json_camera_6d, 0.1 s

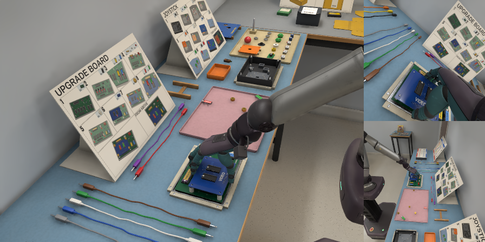R 82 143 933, 3 82 58, -93 -19 32, 88, tips 16 -4 124, 21 99 125, 5 99 125, -13 98 121, -27 94 107. Base. Camera 693, -3 -82 -57
{"arm": {"position": [0.082, 0.143, 0.933], "rotation": [-0.371, 0.545, -0.752, -0.928, -0.192, 0.319], "gripper": 0.088, "thumb": [0.016, -0.004, 0.124], "index": [0.021, 0.099, 0.125], "middle": [0.005, 0.099, 0.125], "ring": [-0.013, 0.098, 0.121], "little": [-0.027, 0.094, 0.107]}, "base": [0.000, 0.000, 0.000]}

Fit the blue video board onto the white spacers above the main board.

{"arm": {"position": [0.082, 0.144, 0.934], "rotation": [-0.372, 0.544, -0.752, -0.928, -0.192, 0.319], "gripper": 0.073, "thumb": [0.015, 0.007, 0.125], "index": [0.020, 0.092, 0.126], "middle": [0.005, 0.096, 0.125], "ring": [-0.012, 0.096, 0.121], "little": [-0.028, 0.095, 0.107]}, "base": [0.000, 0.000, 0.000]}
